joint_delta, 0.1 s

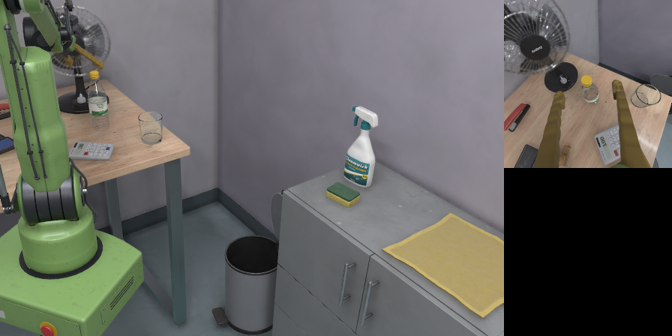R joints -34 -3 119 -25 50 -145, 628 288 1149, 70 9 -71, 13 -99 1, 96. Torso joints 232. Camera -816 -789 1796, 81 27 -52, 33 -94 3

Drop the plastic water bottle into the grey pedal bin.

R504506506509496489500
